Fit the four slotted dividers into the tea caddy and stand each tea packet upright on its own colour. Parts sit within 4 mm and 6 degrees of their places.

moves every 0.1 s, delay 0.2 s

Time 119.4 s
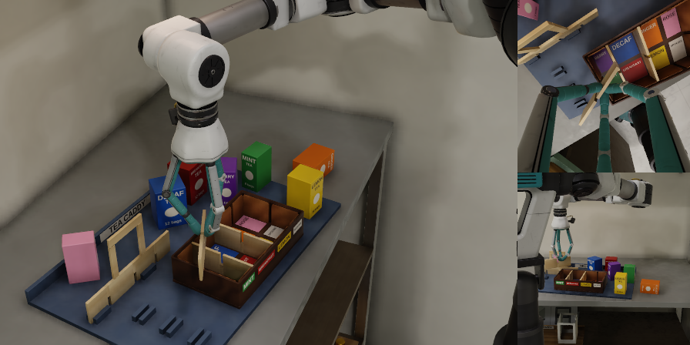C534 R481685496500600499597500524000t500492699i504504699m496504699e542603561

R534501562501449500500
R531502557501453500500
R523507542500465500500
R514512525500479500500
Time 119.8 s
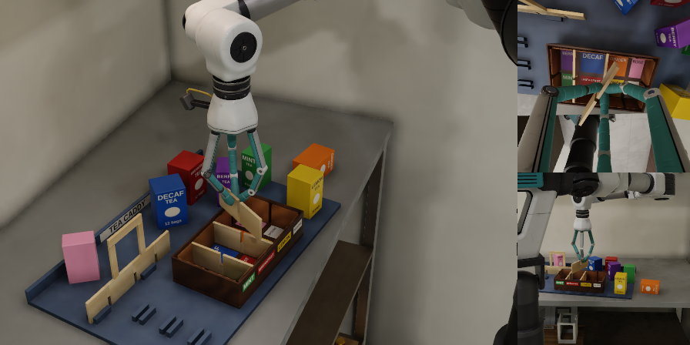C534 R491686516500600500571500570000t500492699i504504699m496504699e561593570

R506511510500490500500
R502506502
hold
hold
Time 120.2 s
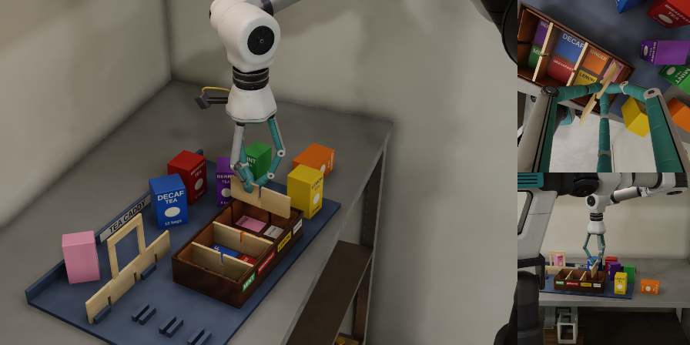C534 R496690525500600500551500586000t500492699i504504699m496504699e566590572

hold
hold
R500504499500499499500
R499510499499499498500
R499516499499499498500
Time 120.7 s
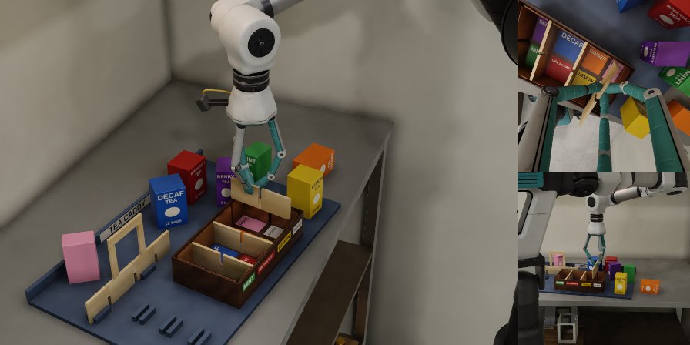C534 R496690525500600500551500586000t500492699i504504699m496504699e566590571

R499518499
R500522499
R501525499
R502526499
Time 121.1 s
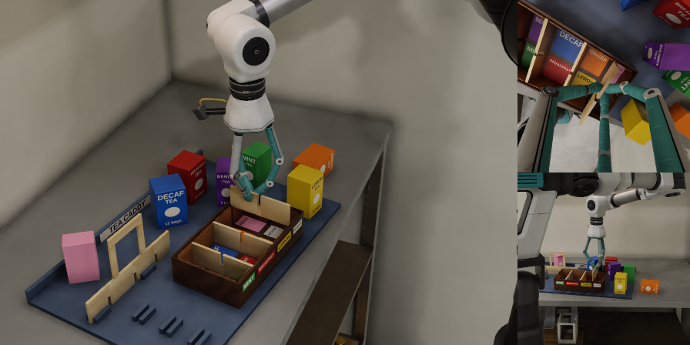C534 R495696525502600499550500587000t500492699i504504699m496504699e564593571

R501523498
R501514499
hold
hold
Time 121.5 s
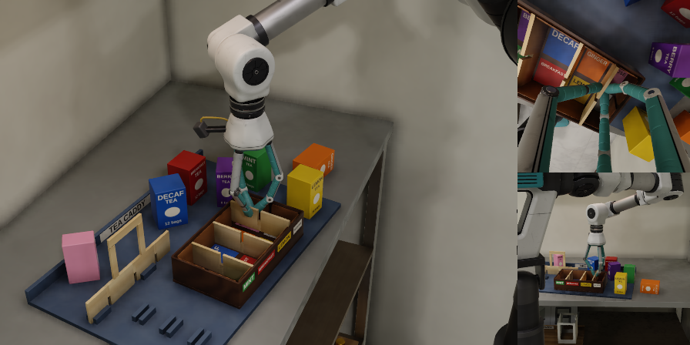C534 R495704525502600499550500587000t500492699i504504699m496504699e562596570

hold
R501499499t500510496i489493495m512492495
Rt500501500i499500500m500500501
Rt500499500i501500500m499500500
Rt500499500i501500500m499500500
Rt500498500i502500500m499500499
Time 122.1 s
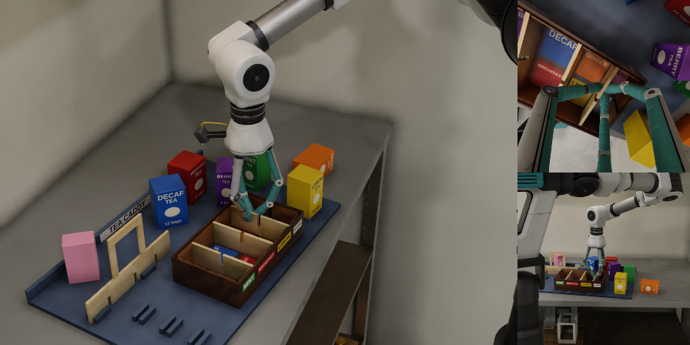C534 R495705525502600499550500587003t500491700i504505699m495505700e562596570

Rt500498499i502501499m498501499
Rt500492500i509504500m491504500
Rt500491500i510505500m490505500
Rt500495500m493503500
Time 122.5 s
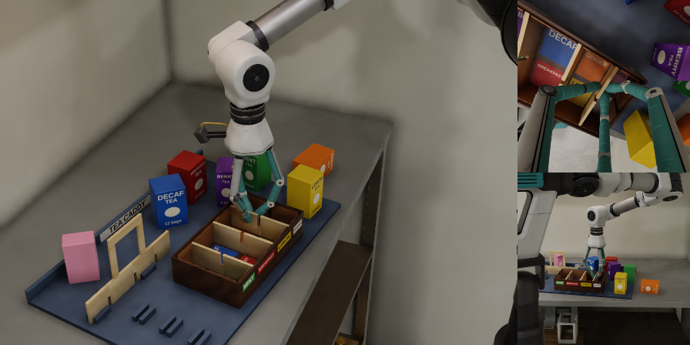C534 R495705525502600499550500587008t500487699i507506699m492506699e562596570

Rt500499500i504501500m497501500
R501493499
R501483499
R493471494500507500500
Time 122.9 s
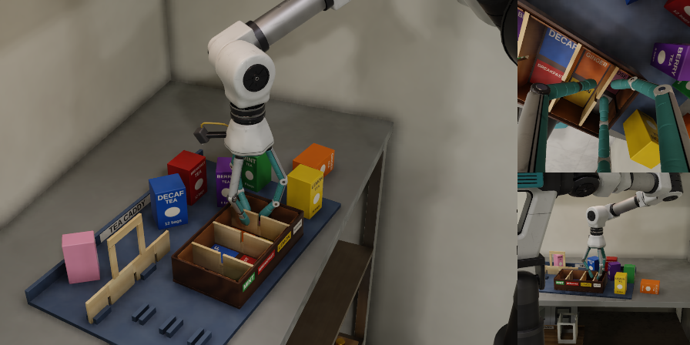C534 R495705525502600499550500587026t500480699i517510699m484510699e562596570

R480462484501519500500
R464461473501533500500e472508491
R450465464501544500500
R443471459501551500500
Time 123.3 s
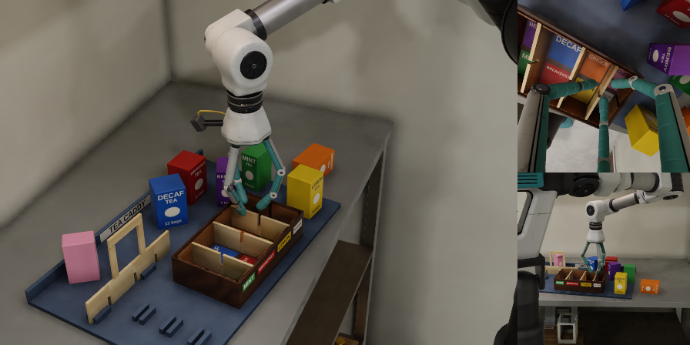C534 R491696522502600499560500580027t500480699i517510699m483510699e559596569

R440475457501554500500
R440476456502556500500
R440476456502556500500
R441477457501555501500
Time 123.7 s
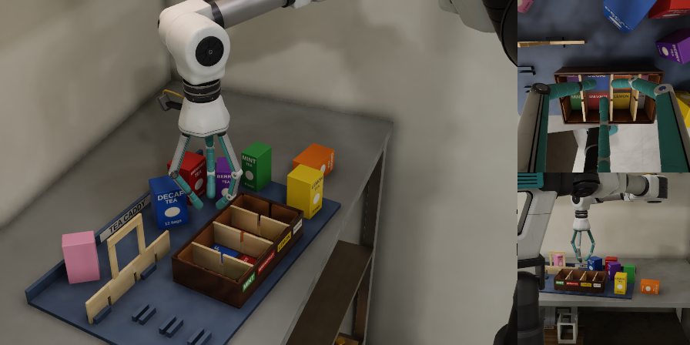C534 R469686507502600499597499525027t500480699i517510699m483510699e540603560

R442477458501554501500
R452485465501545501500
R467496474501532501500
R483505486501518501500
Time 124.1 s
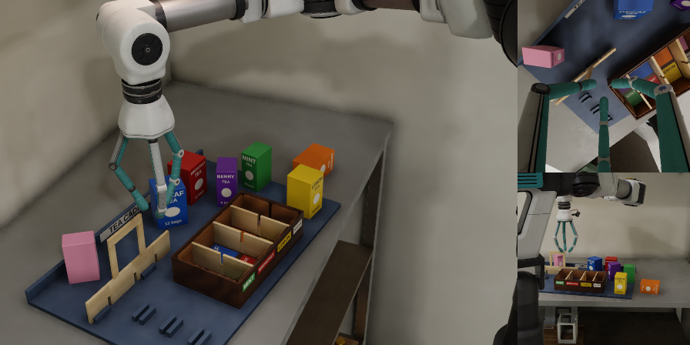C534 R451679495501600499595499470027t500480699i517510699m483510699e521606545

R494505494
R499502498500503501500
hold
hold
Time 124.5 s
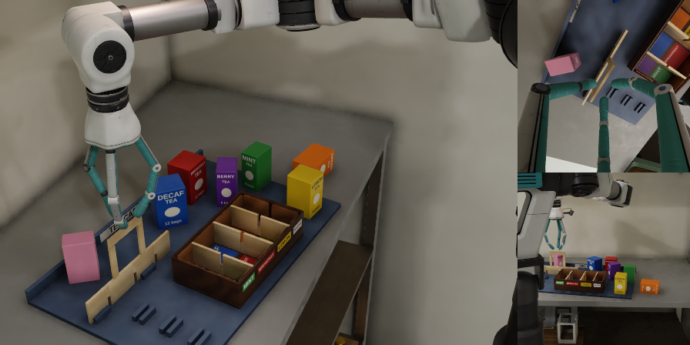C534 R445680490501600500586499449027t500480699i517510699m483510699e517608541

hold
R502505499
R502512499
R502517499
R501516499
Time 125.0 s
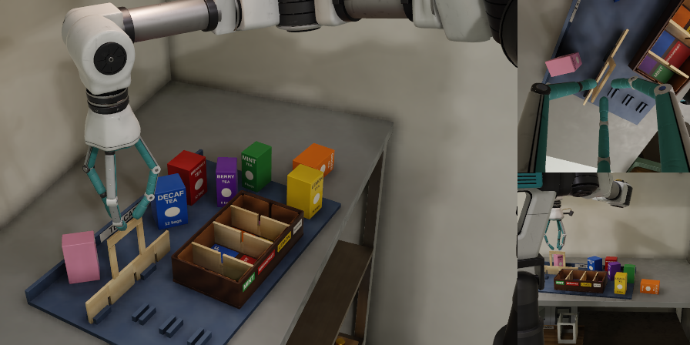C534 R444681490500600500586500449027t500480699i517510699m483510699e517608541

R501511499
hold
hold
hold
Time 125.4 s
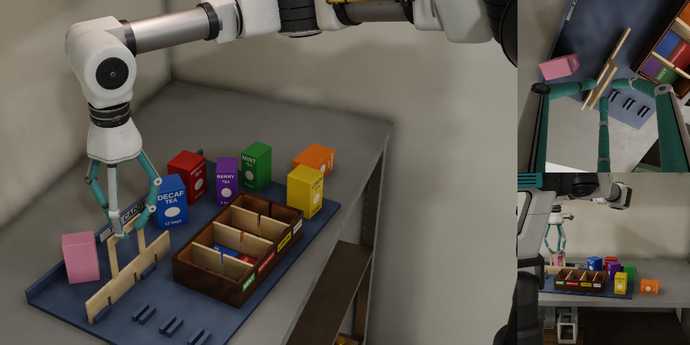C534 R444687490501600500586499449027t500480699i517510699m483510699e518610540

hold
Rt500505500i497498500m503498500
hold
Rt500505500i497498500m504498500
Rt500505500i497498500m503498500
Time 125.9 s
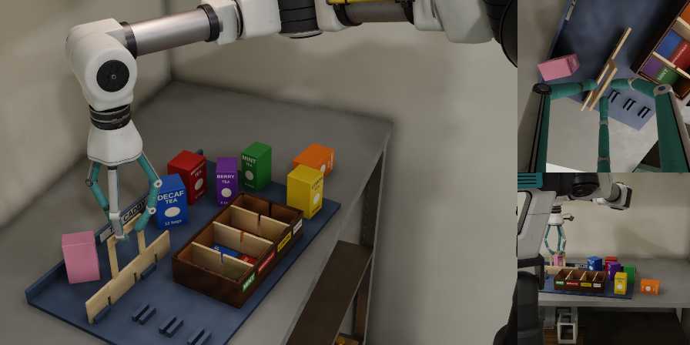C534 R445687490500600500586499449020t500484699i515509699m486509699e518610540

Rt500505500i497498500m503498500
Rt500505500i497498500m503498500
Rt500505500i497498500m503498500
Rt500500499i497498500m504498500
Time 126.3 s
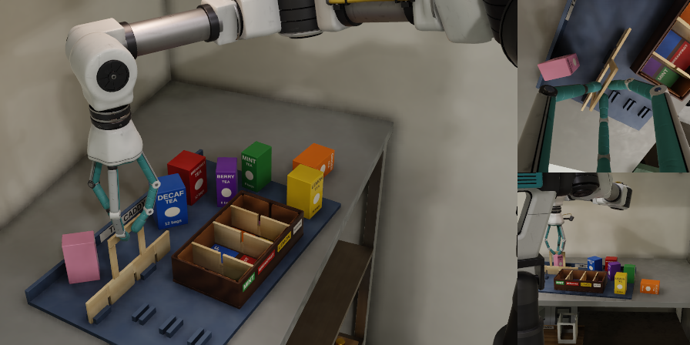C534 R445687490500600500586499449011t500490700i512507699m489507699e518610540

Rt500499499i496498500m499500500
Rt500502500i500499500m500499500
Rt500511497i493495497m509494496
Rt500518494i485490493m518489492
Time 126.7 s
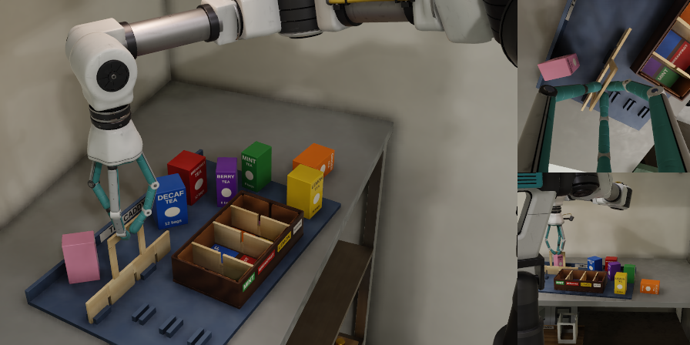C534 R445687490500600500586499449009t500490700i509506699m490506700e518610540

Rt500521491i479486489m522485489
Ri483486490m516486491
R502493499m515485492
R502482499t500518492i484485491
R508467502i485485491e504486509
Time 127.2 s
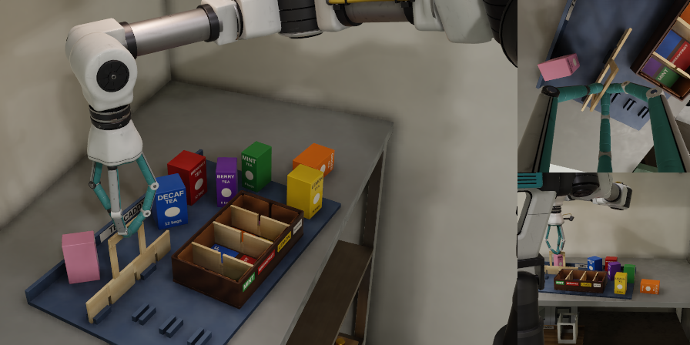C534 R445687490500600500586500449001t500493699i505505698m496505698e518610540

R520454506m514484491e511479518
R538453513i482488491m518487491
R556464520
R569478526
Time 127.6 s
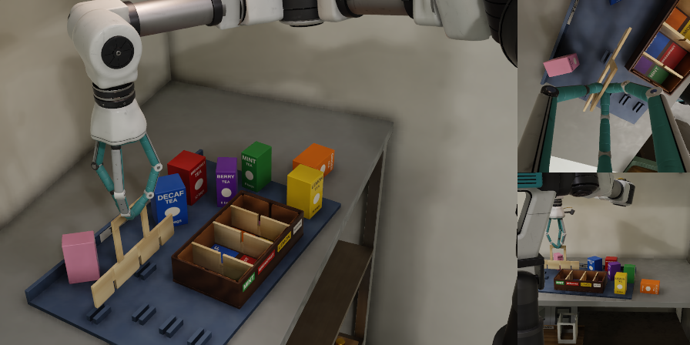C534 R450674491500600500586500449001t500492699i505505697m497505697e521604546

R575487528
R576489527
R574490526
R563495521
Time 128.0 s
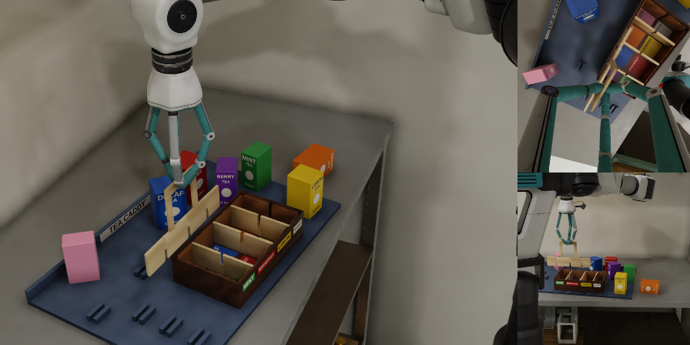C534 R473668501499600500586501449001t500493698i505505697m497505697e540599561

R544505515
R524509507
R510508502
hold
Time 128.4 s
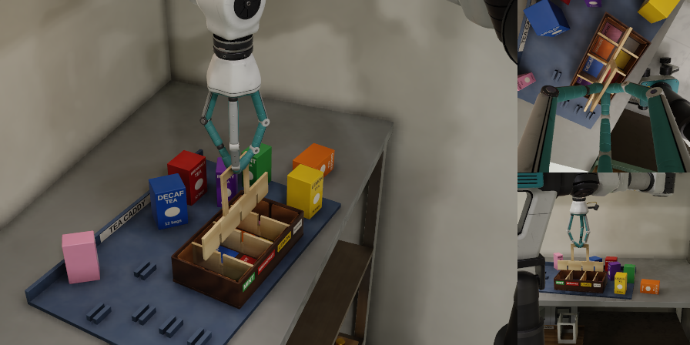C534 R491669507500600500586500449001t500493698i505505697m497505698e555593568

hold
Rm517486491
hold
hold
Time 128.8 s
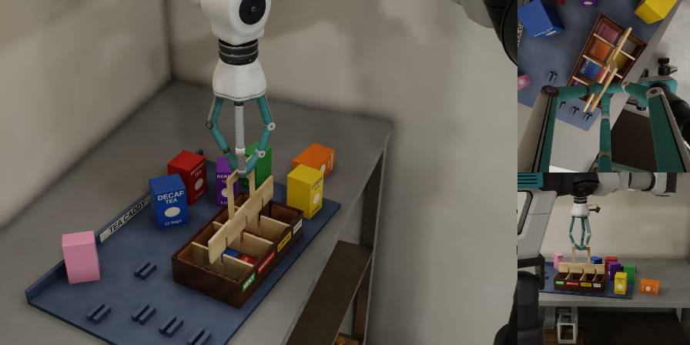C534 R491670507500600500586499449001t500493698i505505697m497505697e556593568

R500501499501501501500
R499503499501502502500
R499505499501503503500
R500505499
R501505499
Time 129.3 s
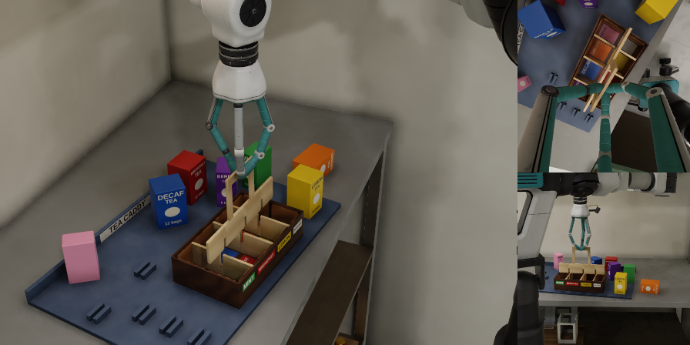C534 R491671507499600500585501448001t500493698i505505697m497505697e556593568

R501505499
R501505500
R502505500
R503504501
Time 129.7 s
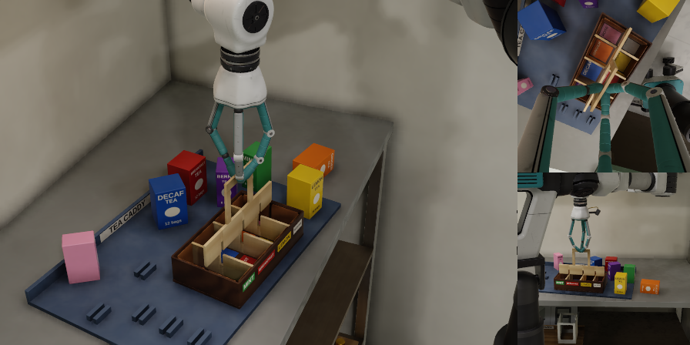C534 R491673508498600501585502447001t500493698i505505697m497505697e556594568

R502504500
R502504499
R502505498
R502505498
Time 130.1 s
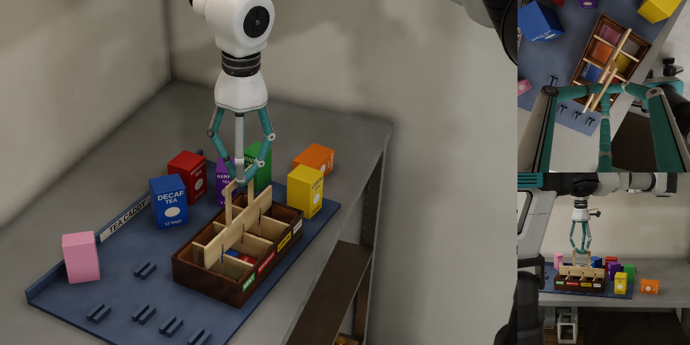C534 R491675508498600501585502447001t500493698i505505697m497505697e556594569

R501504499
R499504500m516485491
R499504500
R500504499
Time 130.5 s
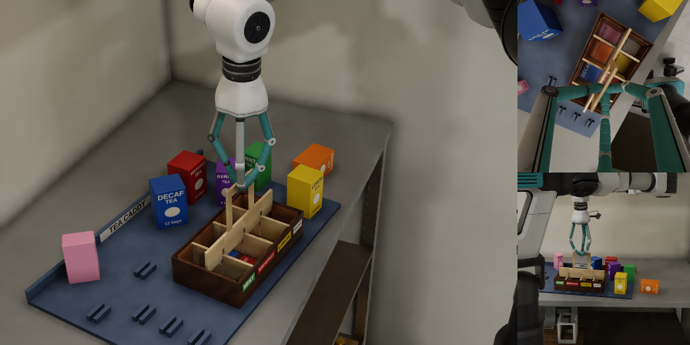C534 R491677508498600501585502447001t500493698i505505697m497505697e556594568

R501504499
R502504498
R502504498
R501504498
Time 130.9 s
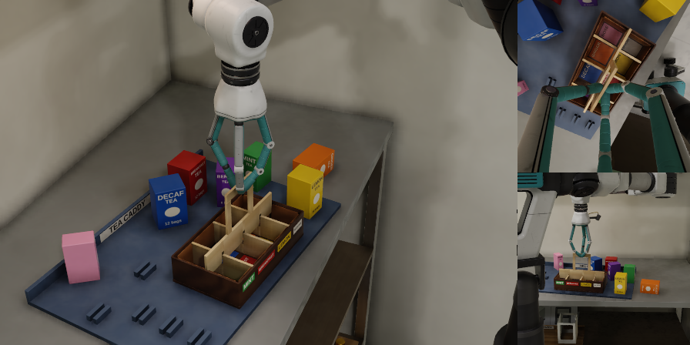C534 R491679508498600501585502447001t500493698i505505697m497505697e556595568

R501502498
hold
hold
hold
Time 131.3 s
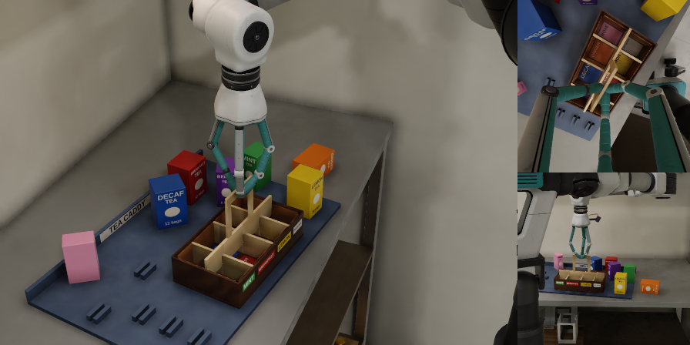C534 R491680508498600501585502447001t500493698i505505697m497505697e556595568

R501499499
R501502499
R501504498
R501506498
R501506498
R501506499
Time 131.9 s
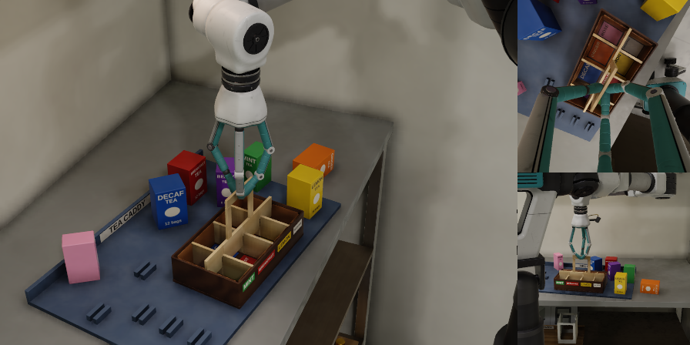C534 R491681508498600501585502447001t500493698i505505697m497505697e555596568

R501506499
R501506499
R501504498
R501502498
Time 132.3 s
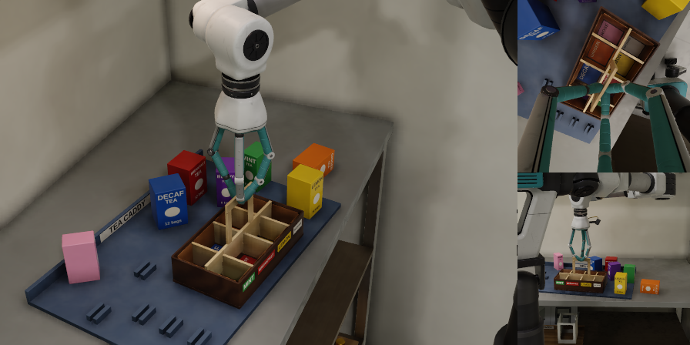C534 R491684508498600501585502447001t500493698i505505697m497505697e555596568

hold
R501499499
hold
hold
Rt500495499i504503499m496503499
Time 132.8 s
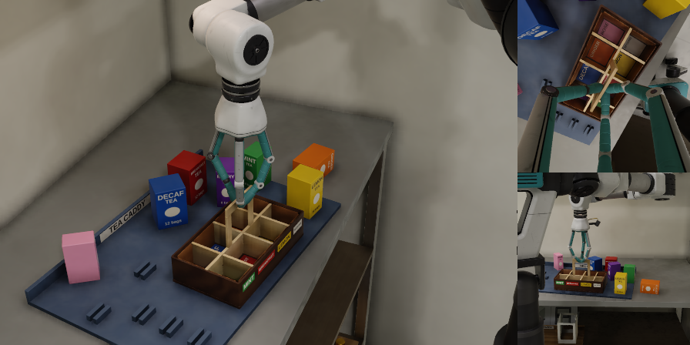C534 R491685507498600501585502447001t500493698i505505697m497505697e555597568

Rt500488503
Rt500487504i505503499m495503499
Rt500487503i507503500m493503500
Rt500487502i510504502m490503502
Rt500488502i511505503m489504503
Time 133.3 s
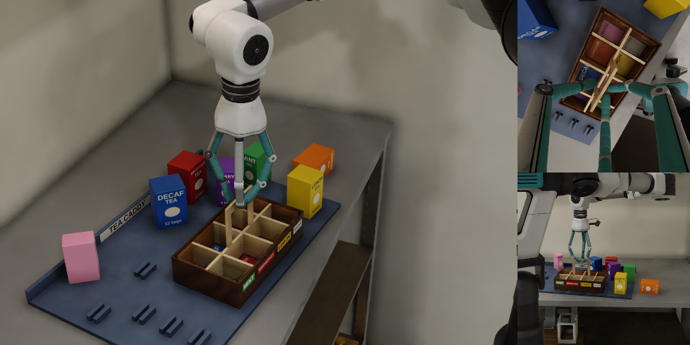C534 R491685507498600501585502447020t500478702i511508696m491508696e555597568

Rt500488501i509504502m490504502
Rt500490500
Rt500491500
Rt500491499
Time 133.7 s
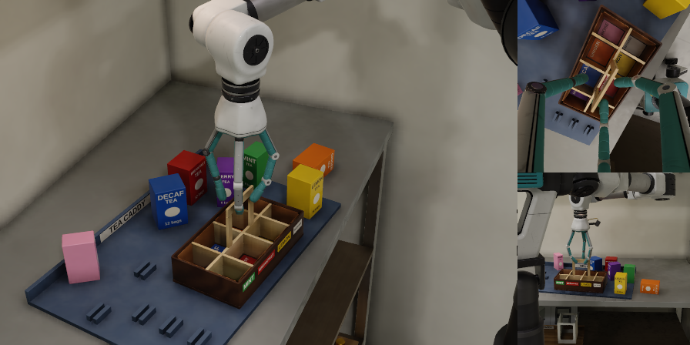C534 R491685507498600501585502447049t500460703i523514699m478513699e555597568

Rt500492499
Rt500492499
Rt500491499
Rt500491499
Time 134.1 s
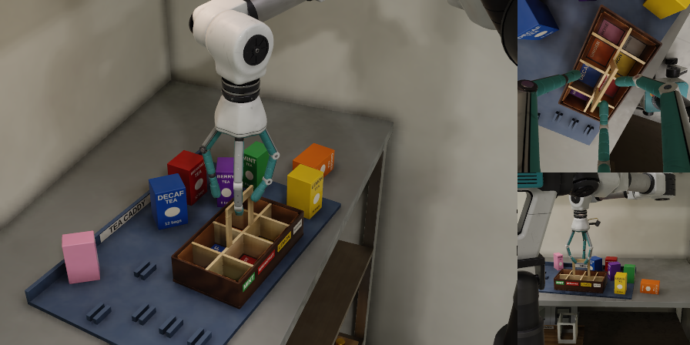C534 R491685507498600501585502447056t500450702i523514699m477514699e555597568

Rt500491499
Rt500491498
Rt500492498
hold
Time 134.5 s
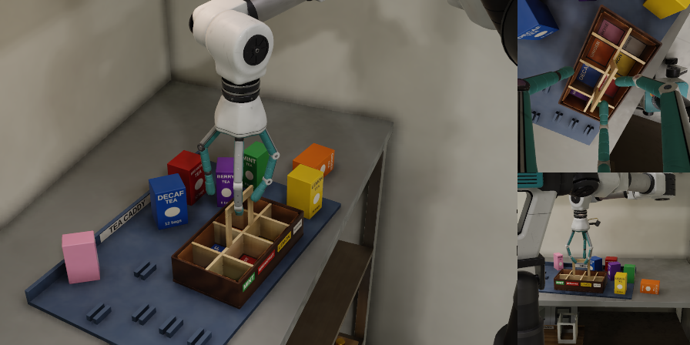C534 R491685507498600501585502447065t500437701i523514699m477514699e555597568

hold
R501488499
R499477500500503500500
R491464505500515500500
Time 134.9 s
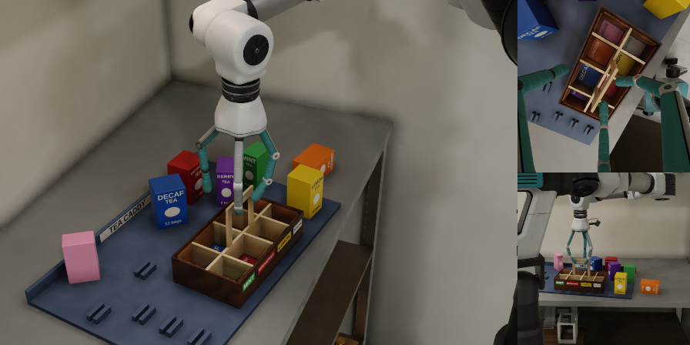C534 R491685507498600501585502447068t500433699i523514699m477514699e555597568

R482461512499530500500
R472473518499545500500
R465492523499555499500e489502496
R462509524499560499500e485505494
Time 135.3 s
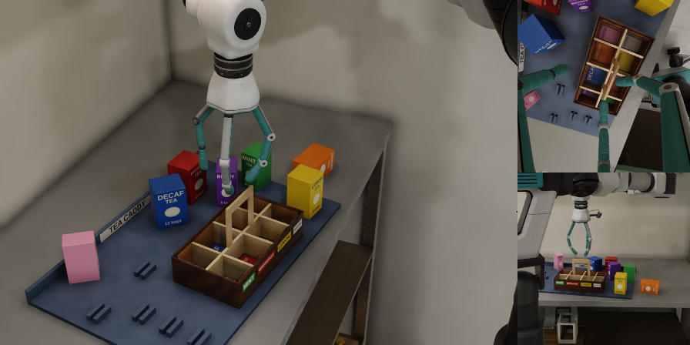C534 R485673511498600500566502425068t500433699i523514699m477514699e555595568

R460518526499562500500
R461521525499562500500
R461522526500563500500
R461522526500563500500
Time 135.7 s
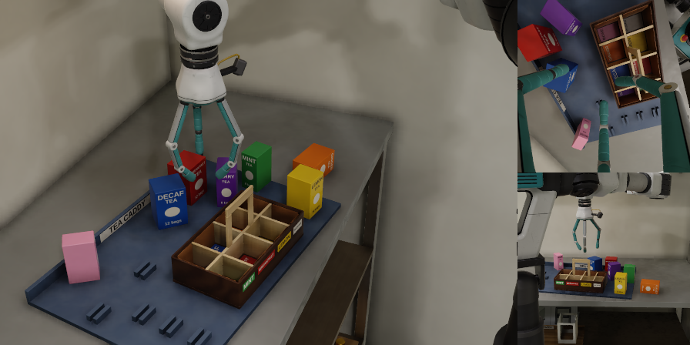C534 R472678520499600500501500400068t500432699i523514699m477514699e549597565

R461522525500563500500
R462521525500561500500
R465520523500557500500
R472516519501546500500
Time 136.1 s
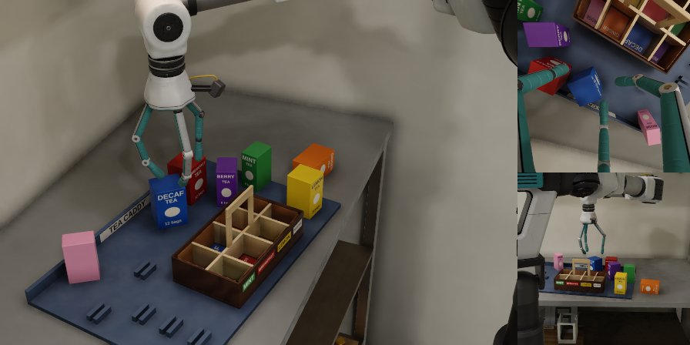C534 R458686529501600499433500426068t500432699i523514699m477514699e541603561

R480511513501534500500
R490505507501519501500
hold
hold
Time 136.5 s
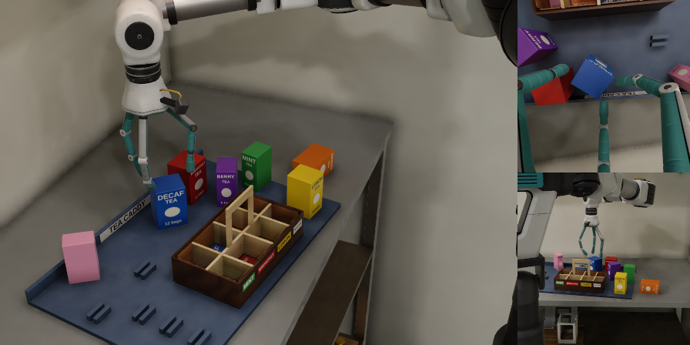C534 R450691534501600499407501463068t500433699i523514699m477514699e535606557

R501498499
hold
R501499499500500500500
hold
R501502498
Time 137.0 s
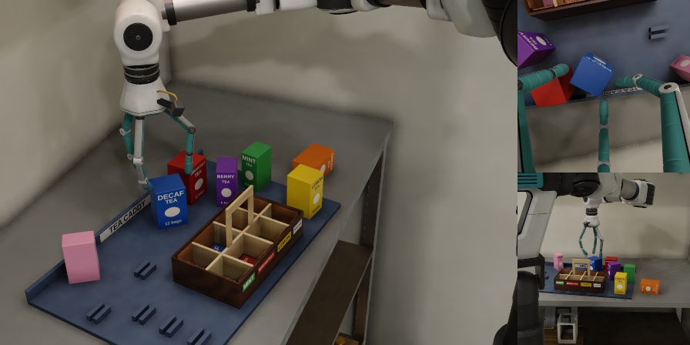C534 R449691535500600500406500465068t500432699i523514699m477514699e536606557

R500508498
R500513497
R501516498
R501513499
hold
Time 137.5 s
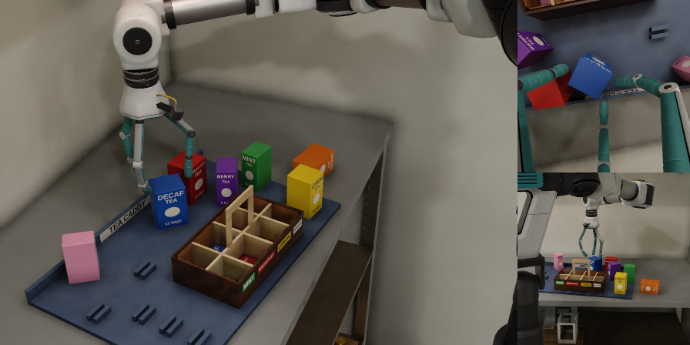C534 R449695534500600500406500465068t500433699i523514699m477514699e535608556

R501502499
hold
hold
hold
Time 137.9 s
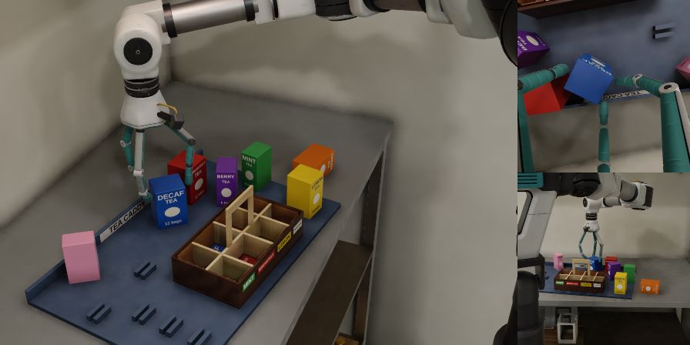C534 R449698534500600500406500465068t500432699i523514699m477514699e535608555

Rt500507501i498498501m502498501
hold
Rt500507501i497498501m503498501
Rt500504500i496498500m504498500
Ri496498500m504498500
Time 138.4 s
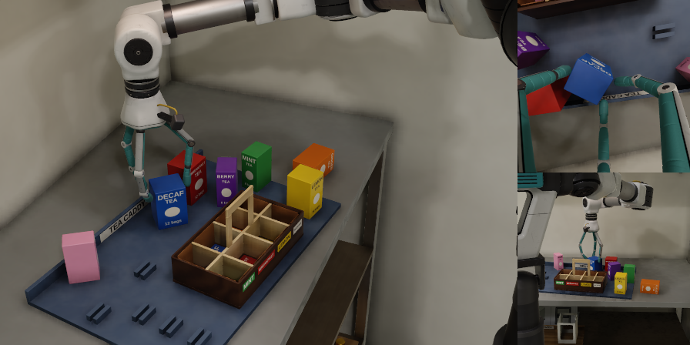C534 R449698534500600500406500465061t500439700i522512700m479512700e535608555

Rt500502499i496498499m505497499
Ri495497499m505497499
Rt500503499i495497499m505496498
Rt500505500i496497499m504495498
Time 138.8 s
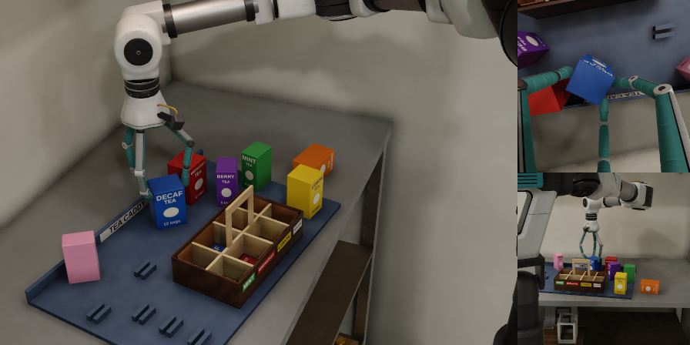C534 R449698534500600500406500465053t500441700i517510700m483511700e535608555

Rt500507500i498497500m503494499
Rm501494499
Rt500507500i500497500
hold
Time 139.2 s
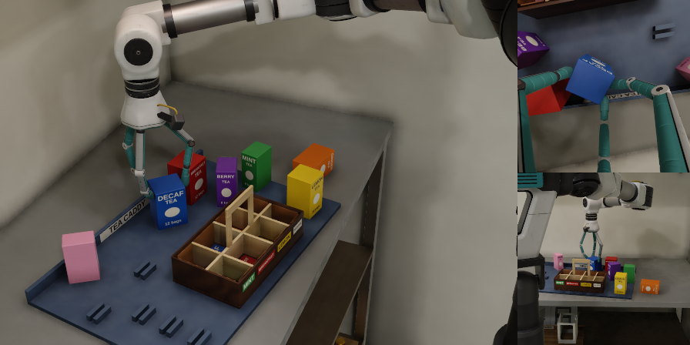C534 R449698534500600500406500465049t500441699i514509700m485510699e535608555

hold
R501489499
R502478498500499500500
R507462491500496500500
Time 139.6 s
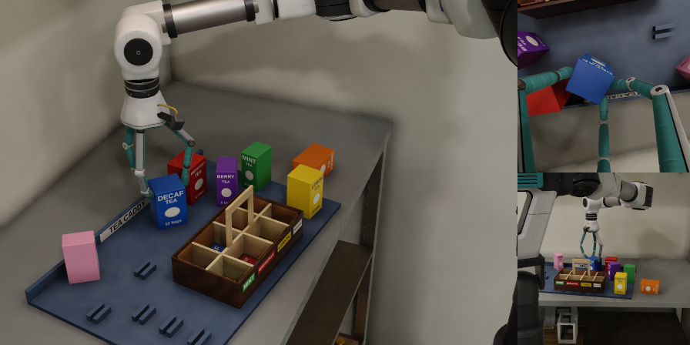C534 R449697534500600500406500465049t500441699i514508700m485509699e535608556

R515453482500490500500
R526456467500482500500
R537468455500474500500
R544479446500469500500
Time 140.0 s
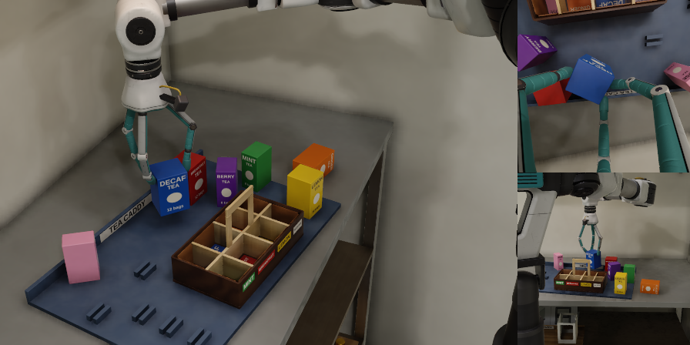C534 R453684529500600500410500456049t500441699i514508700m485509699e538604558

R547486443500468500500
R547489443500468499500e507495505
R543492447500470499500
R532500461500478499500
